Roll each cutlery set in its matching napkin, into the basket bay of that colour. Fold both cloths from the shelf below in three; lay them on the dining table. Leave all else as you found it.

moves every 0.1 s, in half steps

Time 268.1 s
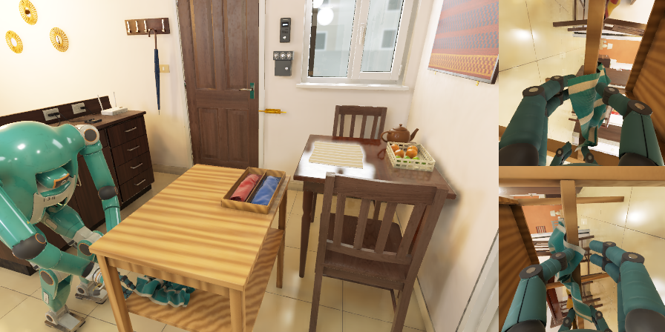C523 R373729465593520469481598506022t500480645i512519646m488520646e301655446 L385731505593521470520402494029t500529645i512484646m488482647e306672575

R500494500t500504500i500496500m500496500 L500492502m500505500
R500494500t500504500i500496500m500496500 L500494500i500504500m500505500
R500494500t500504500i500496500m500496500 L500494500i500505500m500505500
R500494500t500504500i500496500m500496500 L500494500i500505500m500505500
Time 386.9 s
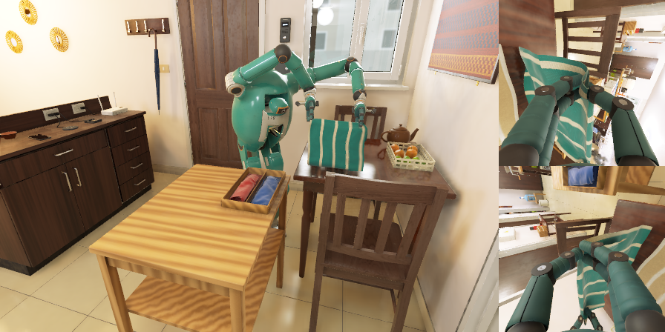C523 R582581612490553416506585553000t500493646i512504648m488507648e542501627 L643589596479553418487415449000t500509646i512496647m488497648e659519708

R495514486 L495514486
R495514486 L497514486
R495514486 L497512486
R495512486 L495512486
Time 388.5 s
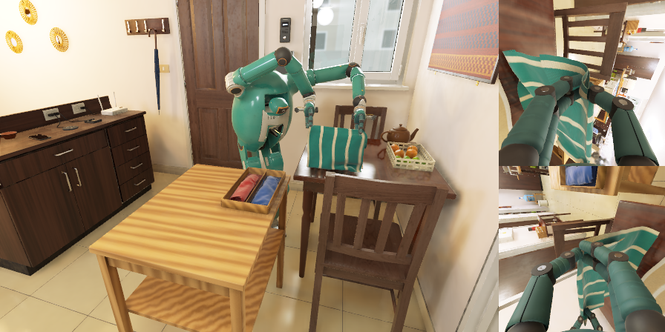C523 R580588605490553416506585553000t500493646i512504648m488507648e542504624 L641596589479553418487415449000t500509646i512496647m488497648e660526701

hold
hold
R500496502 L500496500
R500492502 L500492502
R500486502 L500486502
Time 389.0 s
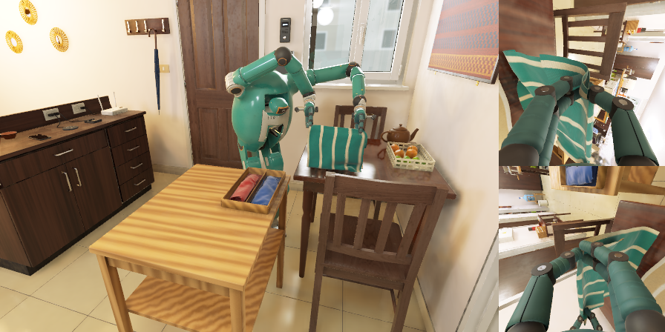C523 R580587605490553416506585553000t500493646i512504648m488507648e542503624 L641596590479553418487415449000t500509646i512496647m488497648e660525701

R500482504 L502482504
R500478506 L502476506
R501476508 L503474508
R503474510498500500500 L503472510
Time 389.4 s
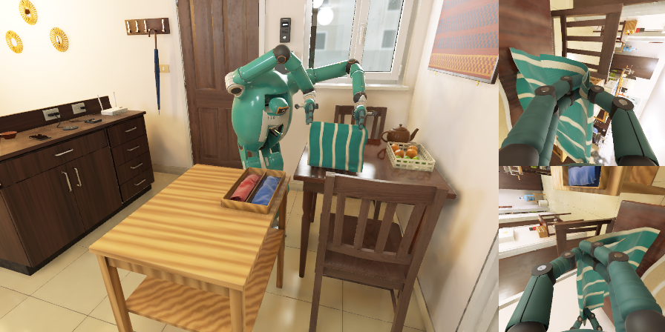C523 R580583606490553416506585553000t500493646i512504648m488507648e540501624 L641591590479553418487415449000t500509646i512496647m488497648e659520702

R505476512 L503474512
R505478516 L505476514
R505480516 L505480518
R508482519500498500500 L508482521
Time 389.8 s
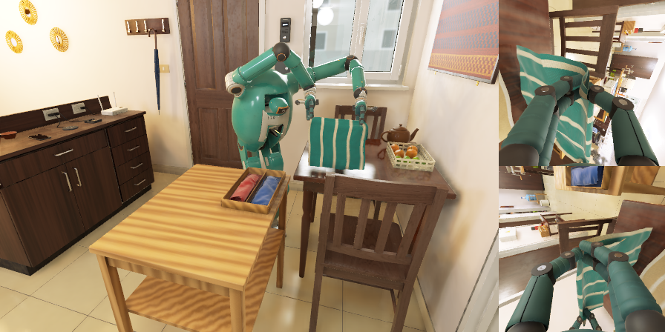C523 R581578609490553416506585552000t500493646i512504648m488507648e540498626 L642585594479553418487415449000t500509646i512496647m488497648e658515706

R508486523 L508486523
R508490525500498500500 L508490523
R508492527500498500500 L508492525
R508492525500498500500 L508494525
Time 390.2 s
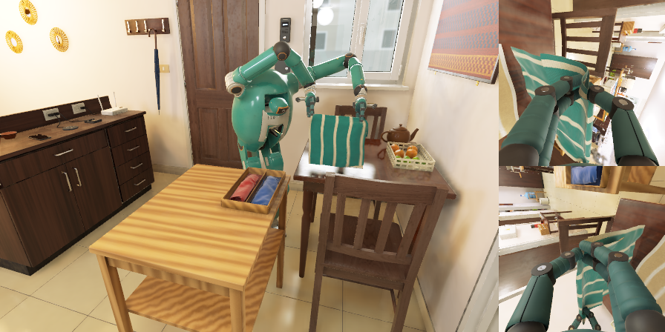C523 R583575615492553415505585553000t500493646i512504648m488507648e541497630 L644583599479553418487415449000t500509646i512496647m488497648e657512711

R508494525500496500500 L510494525
R508494527 L508496527
R508496527500498500500e508498523 L508496527
R508496527500498500500 L508496525
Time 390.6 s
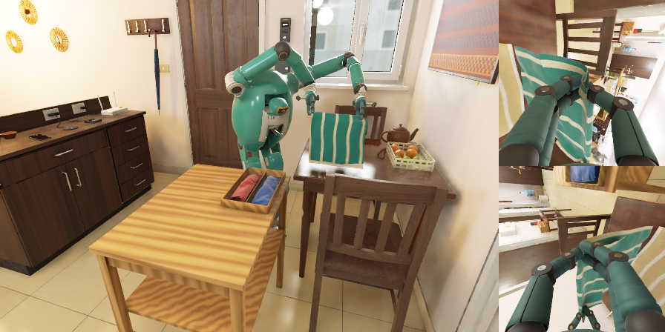C523 R585574621494553415504585553000t500493646i512504648m488507648e542497634 L646582605479553418487415449000t500509646i512496647m488497648e657511717

R510496527 L510498527
R508500525500498500500 L508500527
R508500525500496500500 L508500525
R510500527 L510502525
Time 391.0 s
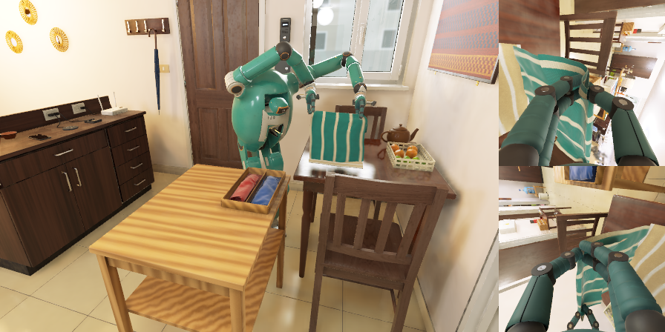C523 R587574627495553415503585553000t500493646i512504648m488507648e544497638 L648581611479553418487415449000t500509646i512496647m488497648e656511723

R510502527 L510504527
R508506527500498500500 L510504527
R508506523 L508506523
R505510512 L503512512e503518518
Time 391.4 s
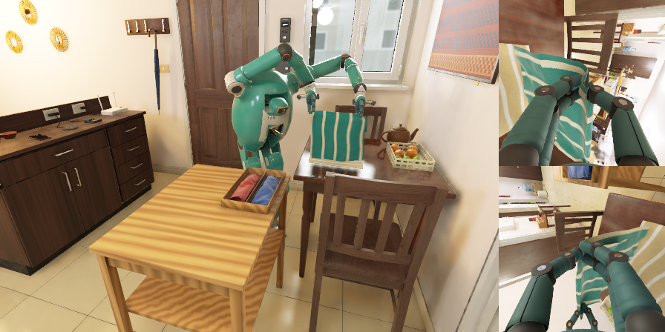C523 R589575633496553415502585553000t500493646i512504648m488507648e546499641 L650582617479553418487415449000t500509646i512496647m488497648e656514730

R500516500 L500516500e506518502
R495518488500502500500 L497518488e507512487
R492514479 L494514478e508508477
R492512475500502500500 L492512475e508506473
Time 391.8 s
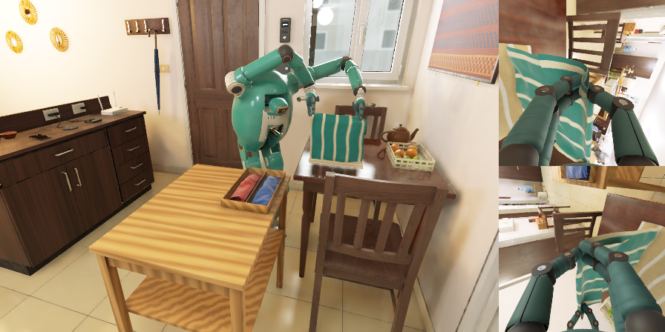C523 R588578631496553415503585553000t500493646i512504648m488507648e547501640 L649586615479553418487415449000t500509646i512496647m488497648e657517728

R492508475 L492506475
R490508475500502500500 L490506475
R490506473 L492504473
R490506473500502500500 L492504473
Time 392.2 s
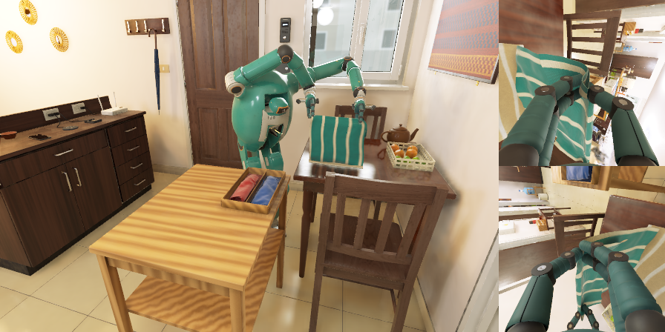C523 R586580625495553415503585552000t500493646i512504648m488507648e546501636 L647587609479553418487415449000t500509646i512496647m488497648e659518722

R492506475 L492506475
R492508475500502500500 L492506475
R492508475500502500500e495498488 L492506475
R492508475500502500500e497496490 L492506473
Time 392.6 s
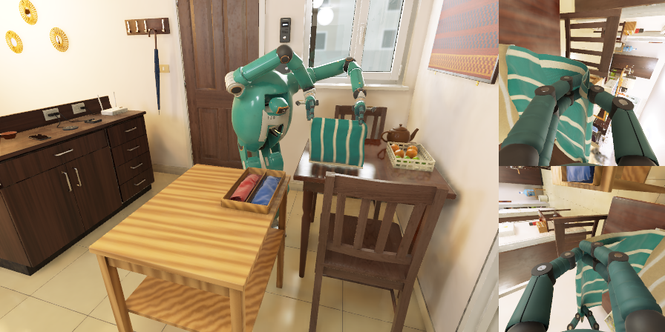C523 R584581619493553415504585553000t500493646i512504648m488507648e545501633 L646588603479553418487415449000t500509646i512496647m488497648e659519716

R492508475 L492508475
R492508475500502500500 L492506475
R490510475 L492510475
R490512475500502500500 L492510475
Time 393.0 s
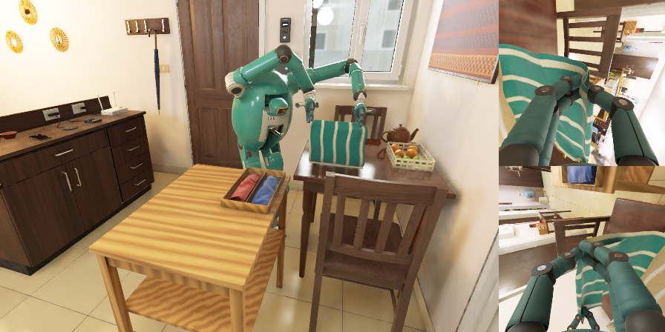C523 R582583613492553415504585553000t500493646i512504648m488507648e543501630 L644590597479553418487415449000t500509646i512496647m488497648e660521710

R492512475 L492510477
R494510478500502500500 L494510478
R495508482 L494510480
R495506486 L495506486
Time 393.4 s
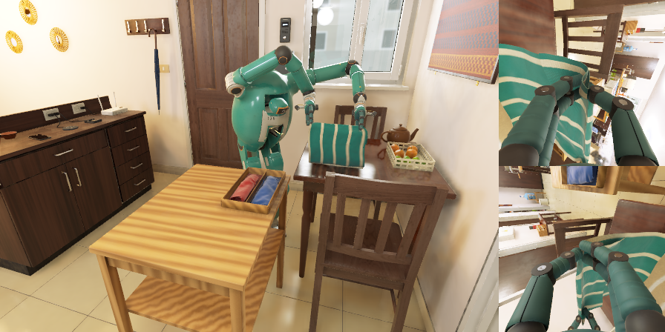C523 R581586608491553416505585553000t500493646i512504648m488507648e543502627 L642593592479553418487415449000t500509646i512496647m488497648e660523705

R495504492 L497504492
hold
R500500500
hold
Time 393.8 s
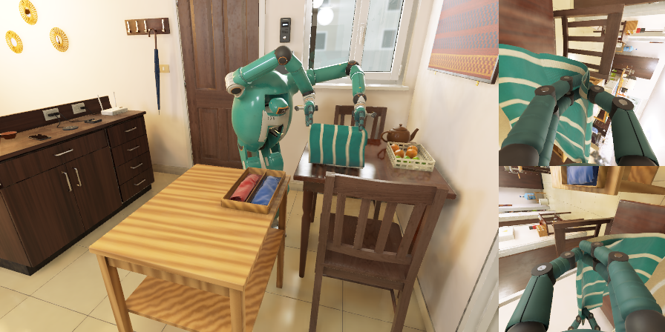C523 R580586607491553415505585552000t500493646i512504648m488507648e542502626 L642593591479553418487415449000t500509646i512496647m488497648e660523703

hold
hold
hold
hold
